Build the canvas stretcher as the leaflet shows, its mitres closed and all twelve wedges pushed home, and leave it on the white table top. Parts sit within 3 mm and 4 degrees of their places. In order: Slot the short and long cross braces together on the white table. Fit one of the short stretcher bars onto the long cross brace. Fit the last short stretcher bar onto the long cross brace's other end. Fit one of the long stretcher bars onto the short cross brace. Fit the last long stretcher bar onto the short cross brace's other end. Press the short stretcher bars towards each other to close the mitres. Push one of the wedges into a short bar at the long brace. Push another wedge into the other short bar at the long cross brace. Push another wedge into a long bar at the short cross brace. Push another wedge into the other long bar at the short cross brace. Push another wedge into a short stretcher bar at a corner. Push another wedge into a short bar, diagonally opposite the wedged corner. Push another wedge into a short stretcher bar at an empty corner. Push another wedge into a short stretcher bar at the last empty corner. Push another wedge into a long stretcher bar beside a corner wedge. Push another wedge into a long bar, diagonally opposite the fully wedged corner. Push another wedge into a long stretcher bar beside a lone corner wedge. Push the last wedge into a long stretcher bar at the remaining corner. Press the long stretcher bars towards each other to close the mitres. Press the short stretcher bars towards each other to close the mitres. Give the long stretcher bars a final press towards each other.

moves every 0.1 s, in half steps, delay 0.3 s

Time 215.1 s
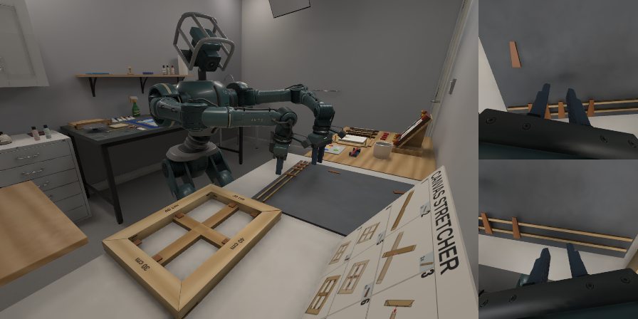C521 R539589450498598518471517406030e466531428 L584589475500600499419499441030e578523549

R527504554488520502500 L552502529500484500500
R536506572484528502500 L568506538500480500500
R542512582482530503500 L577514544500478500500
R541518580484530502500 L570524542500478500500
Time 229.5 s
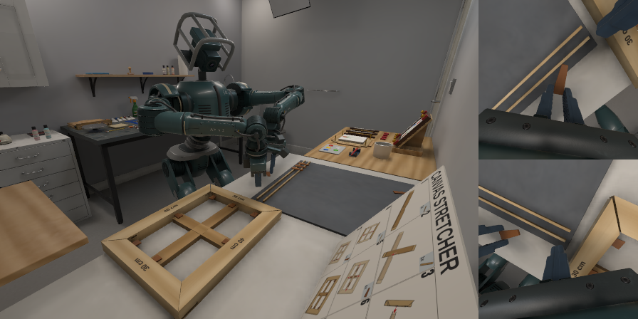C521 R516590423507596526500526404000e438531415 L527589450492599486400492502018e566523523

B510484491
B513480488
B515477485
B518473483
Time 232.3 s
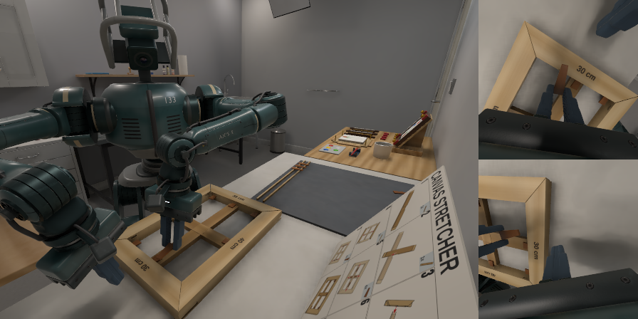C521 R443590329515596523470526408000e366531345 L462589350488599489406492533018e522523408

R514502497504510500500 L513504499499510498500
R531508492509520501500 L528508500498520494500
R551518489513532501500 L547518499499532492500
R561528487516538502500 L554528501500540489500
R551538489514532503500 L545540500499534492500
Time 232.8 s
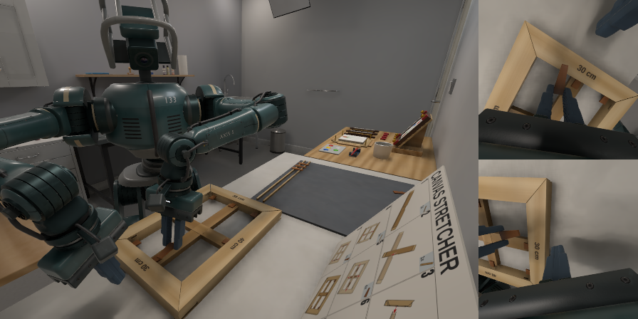C521 R446591328516596525464529411000e369532345 L465589350489599489408494540018e524524409

R531546492509520501500 L530546499500522494500
R514542497504510500500 L513540499
R504530499 L504528499
R502514499 L500514500
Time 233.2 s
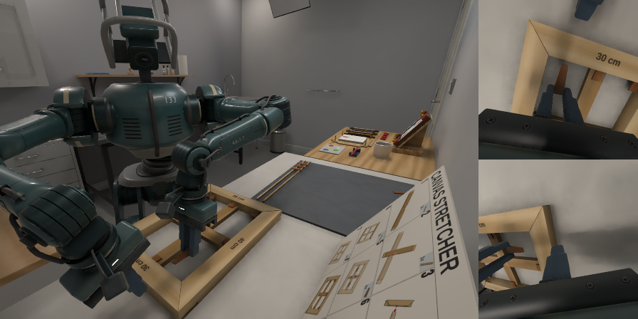C521 R456598326520593529445536424000e380537346 L474597350493599491419500559018e527528411

R499504498
hold
hold
hold
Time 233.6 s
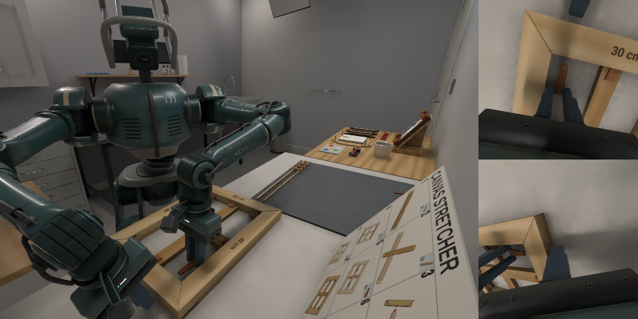C521 R457602326520593530444536425000e381539346 L474601350493599491420500560018e526530410

hold
hold
L501500502
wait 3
R501504502 L500500496503502497500
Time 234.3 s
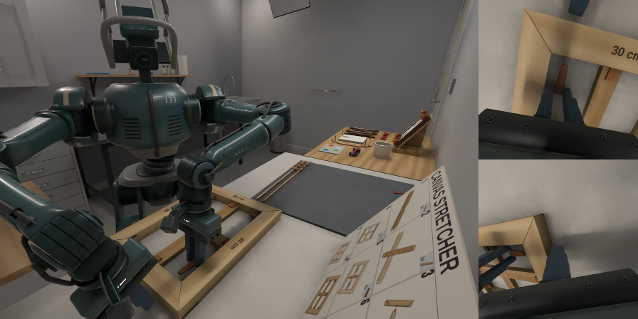C521 R457602326520593530444536425000e381539346 L474601351493599491420500560018e527530411

R502506506 L501502491509502495500
R503510507 L499504487510502492500
R502508506 L500504489510502492500
R502506506499500498500 L499502492507502495500e480492486
L498500494503500497500e485496489
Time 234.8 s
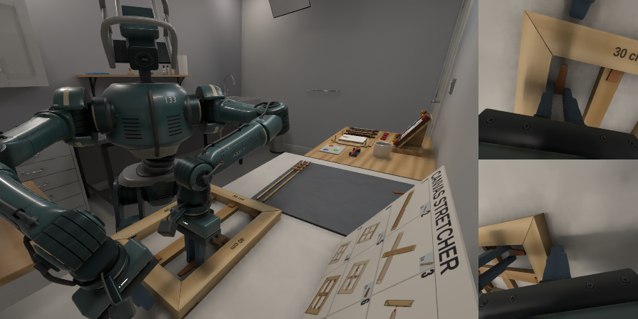C521 R457603326520593530444536425000e381540346 L474601349496600495421500561018e523530408

L498500494e491500493
L497500497500500500500e494498496
Re502494499 L499502496e495500498
L499502496
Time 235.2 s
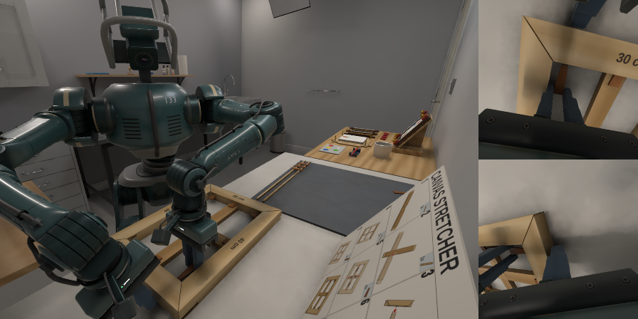C521 R457604327521593529444536425000e380540346 L474601347499600498421501561018e520529406

hold
R501502502 L497504499
R503500503 L497500497
R504500505 L496498495
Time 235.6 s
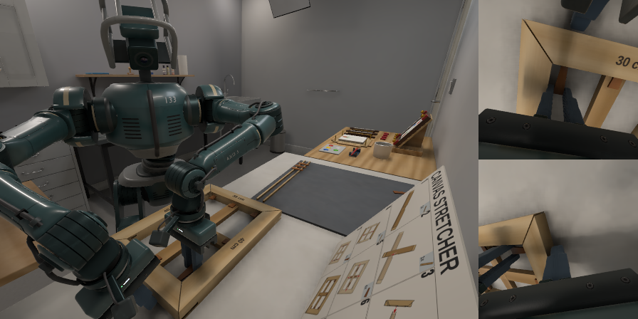C521 R457604327521593529444536425000e381540346 L474602347499600499421500561018e519529405

R504500505 L496498495
R504500505 L496498495498500501500
hold
hold
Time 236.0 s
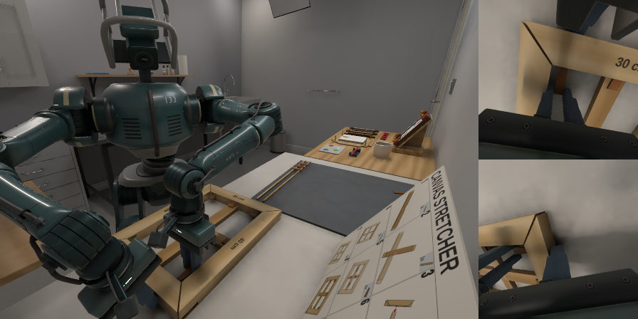C521 R458604328521593529444536425000e381540346 L473602346499600499421500561018e519529405

hold
L499498498500500500510
L499498498500500500504
L505500507
R500500500 L519504521500498500500
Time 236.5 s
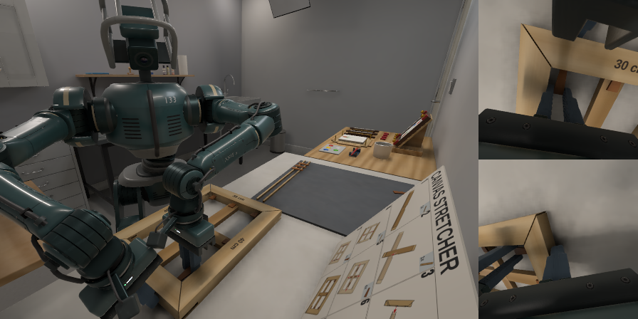C521 R458604328521593529444536425000e381540346 L473602346499600499421500561018e518529405

R499500498 L523506527502498499500
L516506520
L507506508
hold
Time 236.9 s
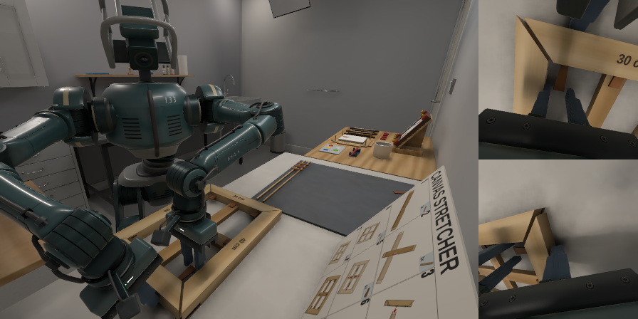C521 R458604328521593529444536425000e381540346 L476602350499600499420500561023e522529407

hold
L498500501500500500478
hold
hold
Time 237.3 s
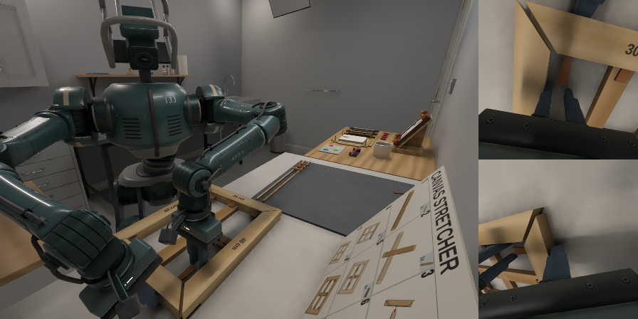C521 R458604328521593529444536425000e381540346 L476603350499600499420500561022e523530407

hold
hold
L498500494
R501500502 L494498490
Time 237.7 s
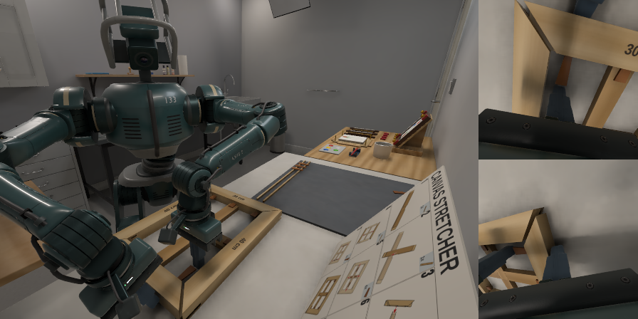C521 R458604328521593529444536425000e381540346 L476603350499600499420500561000e523530407

R501500504 L489498489498500501500
R504498505 L489500489
L488500485
R504498505502498499500 L487498483
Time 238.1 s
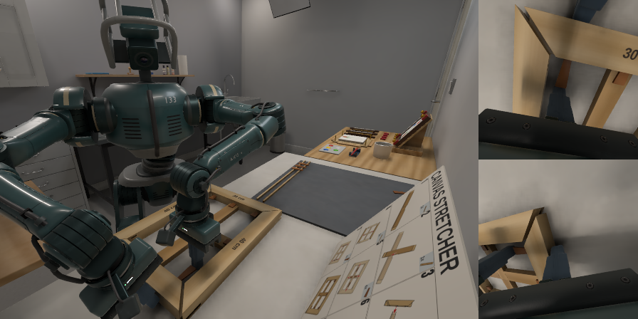C521 R458604328521593529444536425000e381540346 L475603349499600499420500561000e521530406

R504500505 L487498482
L487498483
L487498483
L487498483
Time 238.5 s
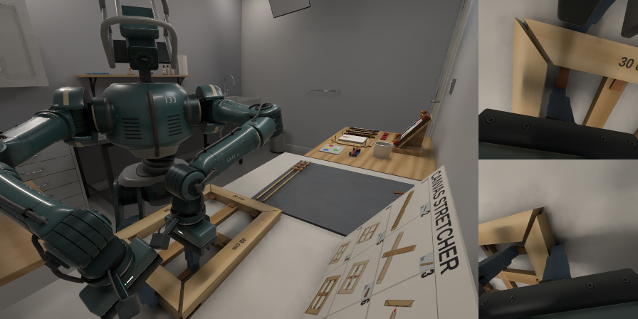C521 R458604328521593529444536425000e381540346 L473603346500600499420500561000e519530405

R507498508 L488498485497500503500
R508498510503500497500 L491498488
R509498512 L493498492
hold
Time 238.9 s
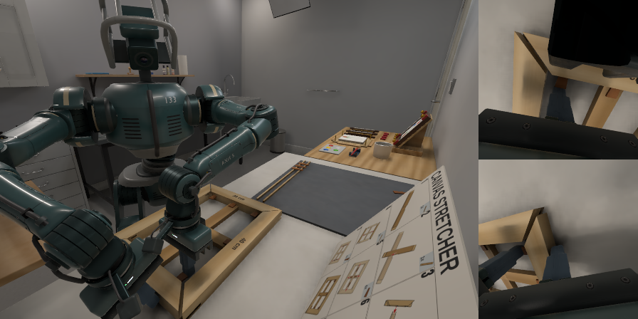C521 R458604328520594529444535425000e381540346 L471603344499600499420500560000e516531403

hold
R508498510502498499500 L496498495
R505500509 L497498497498502501500
R504500505502500499500 L500498500
R501500502500502500500 L503494503500500500500
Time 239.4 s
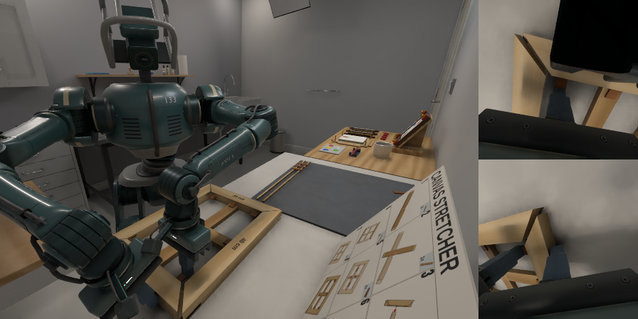C521 R458604328521593529444536425000e381540346 L471603344499600499420500560000e516531403

R497500499 L506482504500500500500
R494498496 L507466506e508476505
R493488494 L511452513e518466513
R495474493 L519444523e527462520
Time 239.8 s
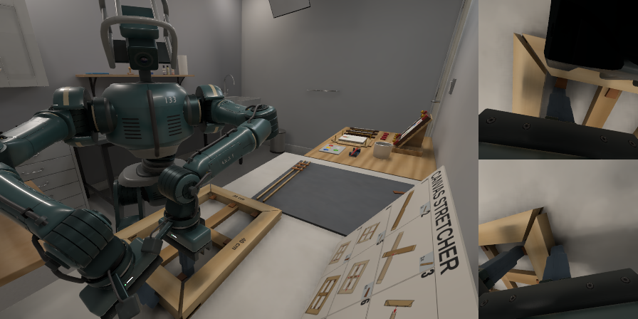C521 R458604328521594529443535425000e381540346 L472602344499600499421500561000e517530403

R501458497499502503500 L537448540
R509448507500508504528 L552458557
R525446525498520511500 L564474572
R538452539494534517500 L570486578
